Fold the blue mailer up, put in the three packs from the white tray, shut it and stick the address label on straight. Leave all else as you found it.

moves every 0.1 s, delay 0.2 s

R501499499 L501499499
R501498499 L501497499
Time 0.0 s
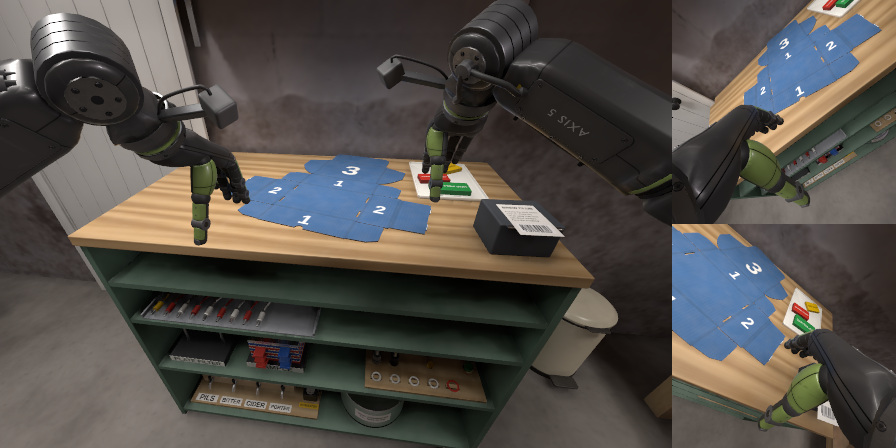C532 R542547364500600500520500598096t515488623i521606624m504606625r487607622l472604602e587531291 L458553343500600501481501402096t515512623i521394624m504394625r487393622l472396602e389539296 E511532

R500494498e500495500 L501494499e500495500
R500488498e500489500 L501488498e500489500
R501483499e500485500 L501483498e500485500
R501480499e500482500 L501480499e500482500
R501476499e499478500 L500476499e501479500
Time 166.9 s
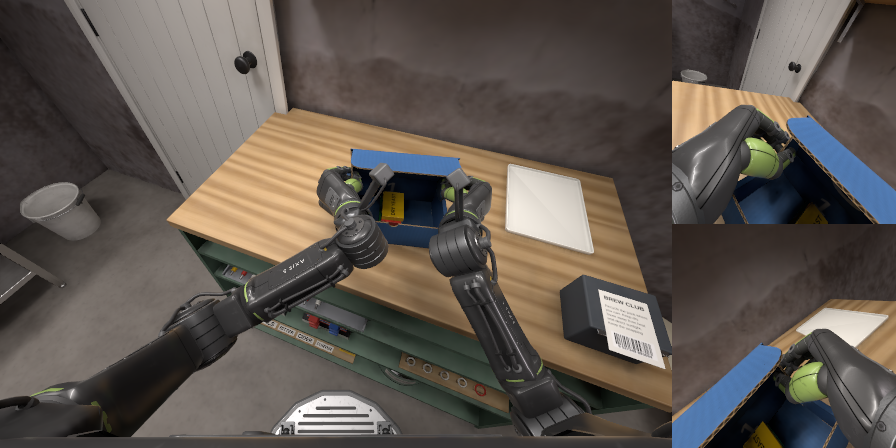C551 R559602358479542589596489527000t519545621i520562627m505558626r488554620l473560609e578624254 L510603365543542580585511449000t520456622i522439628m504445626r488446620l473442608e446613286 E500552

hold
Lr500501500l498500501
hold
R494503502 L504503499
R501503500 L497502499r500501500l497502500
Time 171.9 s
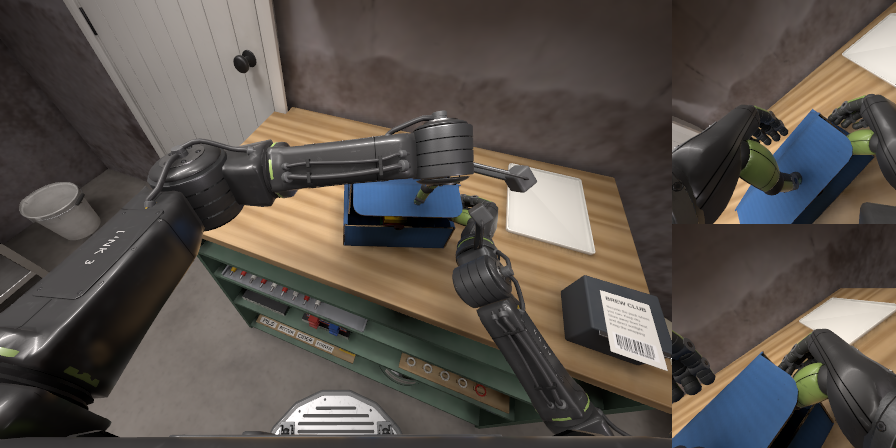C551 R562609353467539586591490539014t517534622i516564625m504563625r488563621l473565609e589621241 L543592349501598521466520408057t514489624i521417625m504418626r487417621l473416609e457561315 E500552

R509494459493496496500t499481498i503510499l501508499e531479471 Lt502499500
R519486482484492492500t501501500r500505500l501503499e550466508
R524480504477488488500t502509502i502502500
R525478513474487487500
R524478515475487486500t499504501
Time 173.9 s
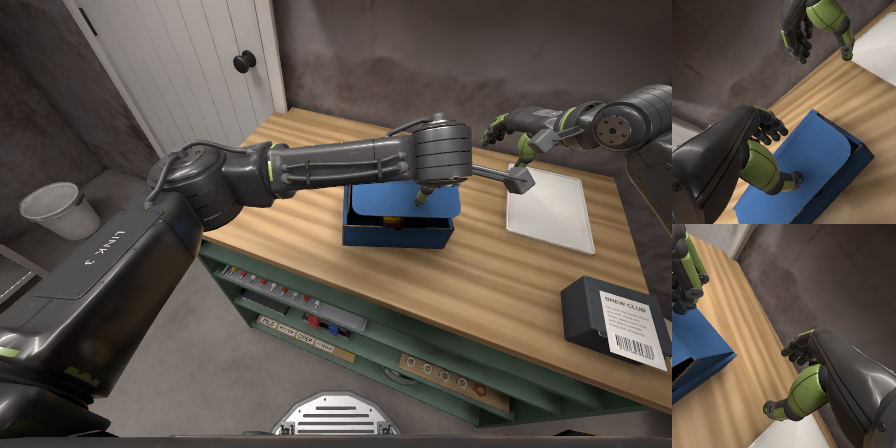C551 R583589370502597526460477589070t515504624i521589626m504589625r488590622l472590609e619577273 L543593348501598521466520408056t515488624i521417625m504418626r487417621l473416609e456561315 E500552

R472512537503470505500
R470514533504470504500
R468516525505470502500
R467518516507470500500
R468519510507473499500
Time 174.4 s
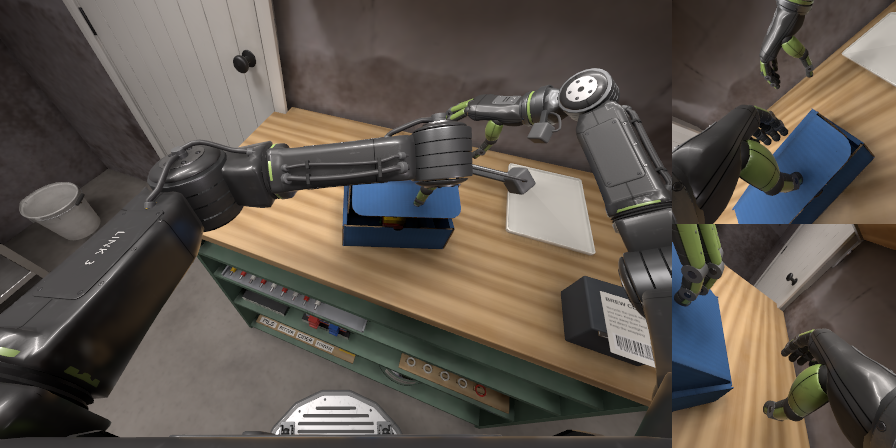C551 R570595387482595526423470557070t515504624i521589626m504589625r488590622l472590609e605578290 L543593348501598521466520408057t515489624i521417625m504418626r487417621l473416609e456561315 E500552

R472518507507477498500 Lt500499500
R475517505506479498500
R472525502505483499500
R467537499503490499500
R473540495502495499500
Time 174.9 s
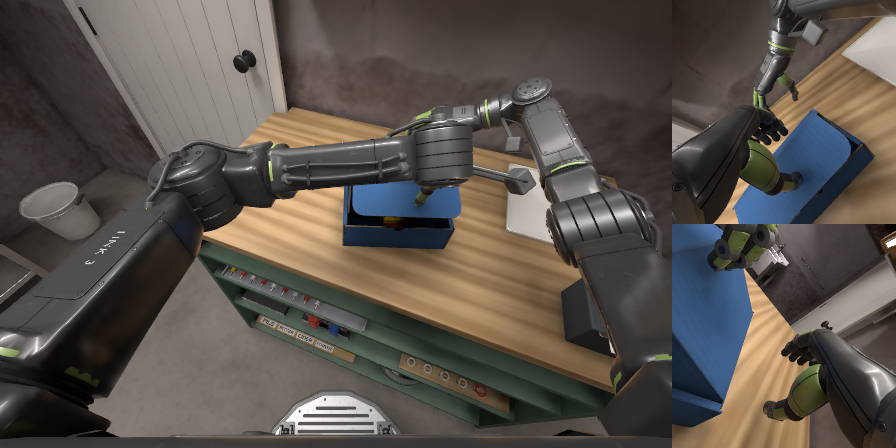C551 R551608393470592525406467510070t515504624i521589626m504589625r488590622l472590609e580571309 L543593348501598521466520408056t515489624i521417625m504418626r487417621l473416609e457561315 E500552

R483531489
R492519487
R497510488
R498504492
hold
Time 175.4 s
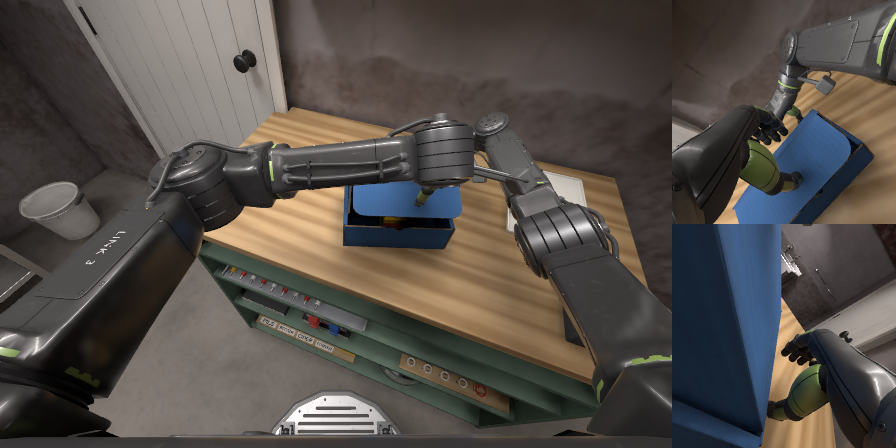C551 R543623390470592525405468505070t515504624i521589626m504589625r488590622l472590609e577579307 L543593348501598521466520408056t515489624i521417625m504418626r487417621l473416609e457561315 E500552

hold
hold
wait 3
R499498498
hold
R499498497
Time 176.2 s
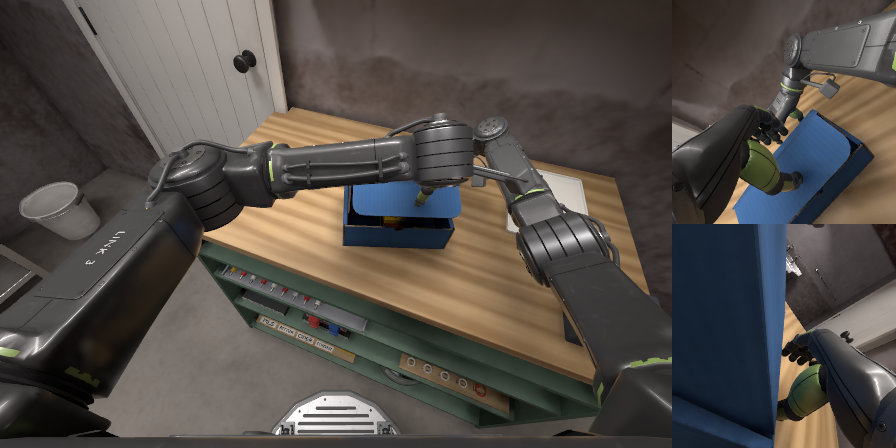C551 R543624389470592526405468505070t515504624i521589626m504589625r488590622l472590609e578582305 L543593348501598521466520408056t515489624i521417625m504418626r487417621l473416609e457561315 E500552

hold
R499498498
hold
Rt500498500i501503500m500501500r500498500
Rt500492500i502508500m501506500r500480495l501492502
Rt500487500i502512500m502512501r501460479l504466497
Rt500487499i502510500m502514500r502456455l507450474
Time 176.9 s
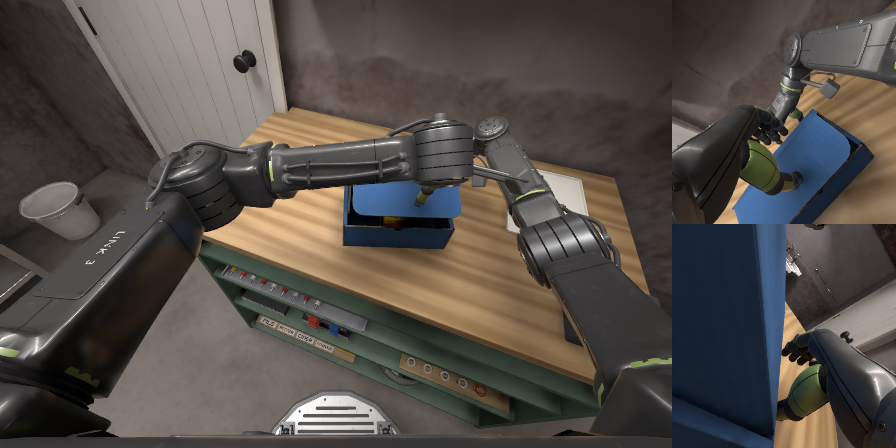C551 R543624389470592526405468505070t515504624i521590626m504589625r488589622l472590609e579582305 L543593348501598521466520408056t515489624i521417625m504418626r487417621l473416609e457561315 E500552

Rt500492498i501507498m502511499r501474453l504462453
Rt500496499l501488459
Rr501499493l499501478
Rr501500498l501501495
Rt500507502i501500500m500496501r500500497l501500496
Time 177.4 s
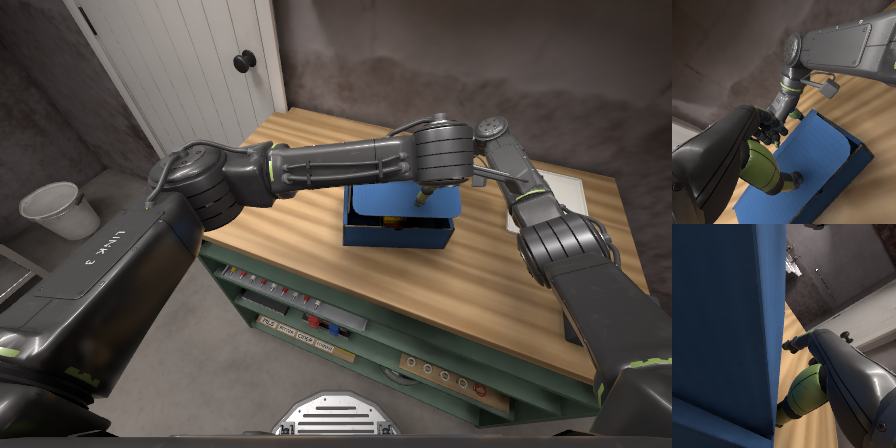C551 R543624389470592526405468505096t515488623i523602626m507606625r490540568l478538565e579582305 L543593348501598521466520408056t515489624i521417625m504418626r487417621l473416609e457561315 E500552

R499499496t500512502i501491500m500487501
R499499493t500511501m500488500
R500498493500501500500t500510500i500493499m500489500 L499505498e499499500
R500498496t500502500i500504500m500499500 L499512498e497495501
Rt501513500i499496500m500494499r500501498l500500499 L499514503e498496501
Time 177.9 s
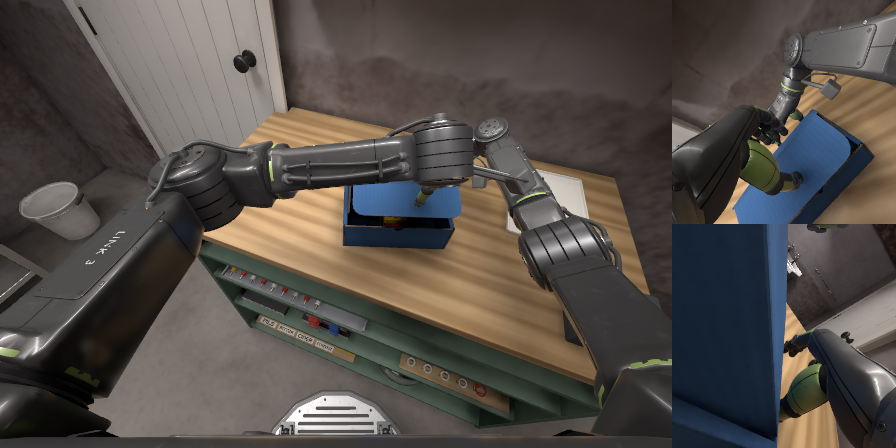C551 R543624387470592526405468505079t515500625i524592626m507594625r490540566l479539559e581585303 L543593348501598521466520408056t515489624i521417625m504418626r487417621l473416609e457561315 E500552

Rt501525499i499488500m500488499r500500497l500500497 L499513509
Rt502535495i499481499m499483497r500500497l501500497 L499510512
Rt500491499i501502499m500503500r500500502l500500502 L499508513
Rt499477500m500509501r500500502l500500502 L499505512
Rt499471501i501510500r500500502 L499504510t500496500
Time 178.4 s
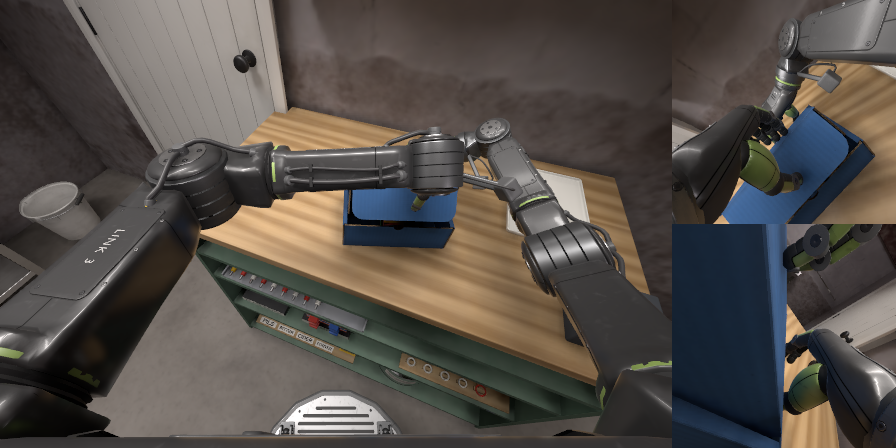C551 R543624387470592526405468506040t516525624i523581626m506581624r490540563l479539557e581585303 L543599351500598520465519408058t515490624i521417625m504418626r487417621l473416609e456560315 E500552

Rt500482499i500505500r500500501l500500501 L499504507499500499500t499494500
Rt501489499i500503500 L499506505498501500500
Rt502494499i500503500 L498510500503500500500t499492500
Rt502510501i500497500m500496500r500500499l501500499 L498515494510500500500
Rt502522501i500491500m500492499r500500497l501500497 L498516491510500500500t500492500
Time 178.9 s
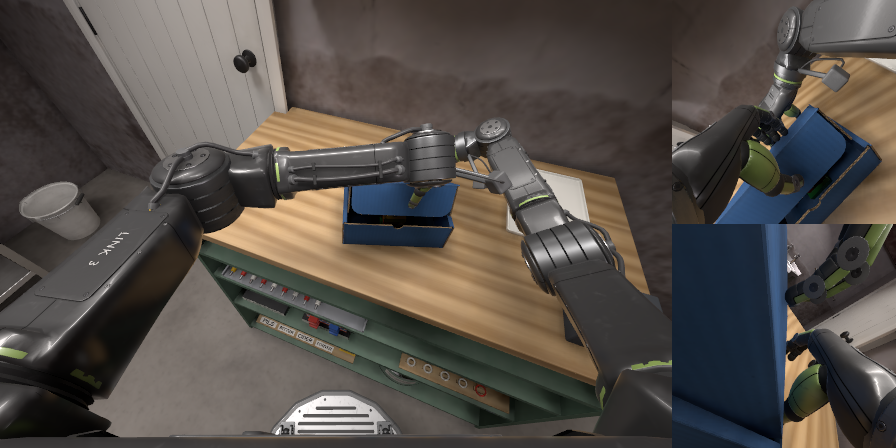C551 R543624387470592526405468506079t513496624i523590626m506589625r490540566l478539560e581585303 L543603356500598519465518408059t515492624i521417625m504418626r487417621l473416609e457563315 E500552

Rt502532499i499486500m500487498 L498515491507500500500t500495500i500498500m500497500r500497500l500499501e498515497
Rm500492499r500500497l501500497 L498511492e498513497
Rt501507499i500498500m500500501r500500497 L497509492t499498500i500498500m501496499r500496500l500496500
Rt501492501i501504500m500506501l501501498 L497508491498500500500t499499500i501498500m501496499r500497500l501498500
Rt500488501i501505500m500506501r500500498l500500498 L497509490495500500500t498501500i501499500m501497499r500496500l500496499
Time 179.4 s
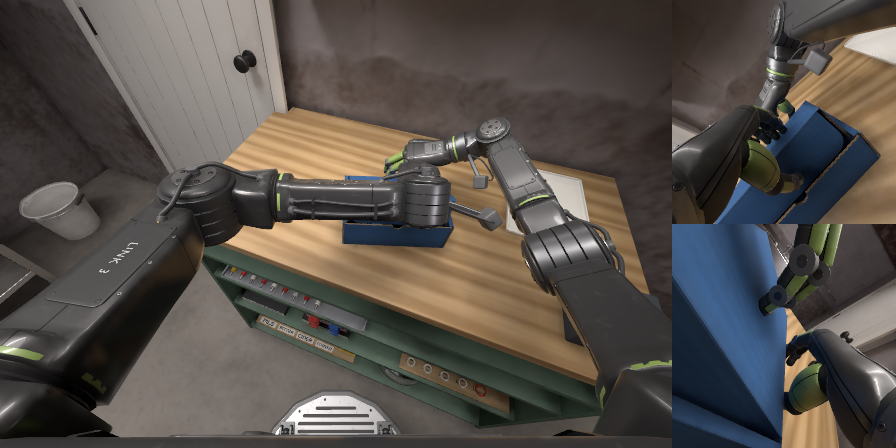C551 R543624387470592526405468506038t515525624i522579626m506578624r490540563l479539557e581585303 L543609352501595531465529411062t516491624i521413625m503415626r487415622l472414610e456568314 E500552

R500495501503500499500t500490501i501504500m500504500r500500499l500500499 L497510490494500500500t499503500i501500501m500498500l500497499
R501489503507500499500t500494500i501501500m500501500r500500502l500500502 L498511491495500501500t500505500
R504484504508501500500t500494500i500501500r500500504l500500503 L498512492i500503501
R507482503508501500500t500498500i500498500m500497501r500500503l500499503 L499513494i500505501
R512475500509502501500r500500502l500500502e517499492 L499512496m500502501
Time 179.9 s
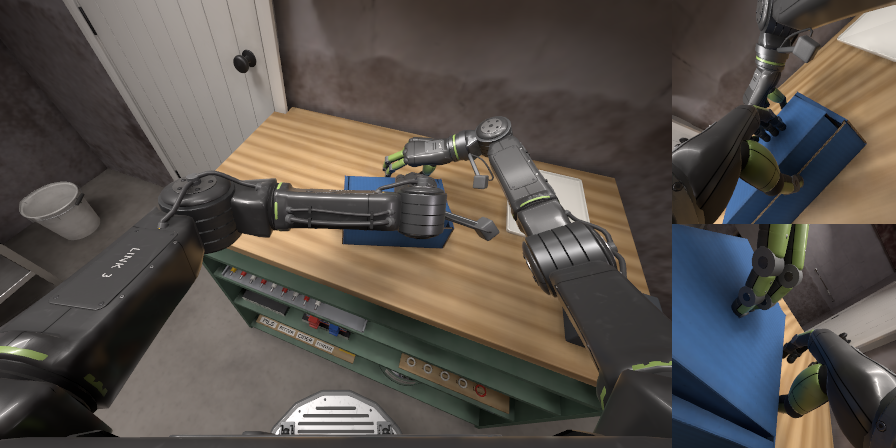C551 R544622388471591530405468504054t515514624i524584626m506584625r490540561l479539555e582585302 L542614348501597525466524409071t514493624i521407625m504408625r487410622l473409609e455571313 E500552

R517468497509504502500t500503500i500497500m500497500r500501503l500500502 L499511497i500505501m500502501
R524465494507507502500t500506500r500501502 L499507497i500506500m500503500
R529466491505509503500t500502500i500498500m500497500
R537472486501511505500t500504500i500497500m500497500 L498496498i500506500
R543480481497514507500t501513498i500492499m500492499r500500498l501501498 L497484498498501500500t500498500m501505500r500502500l500502501
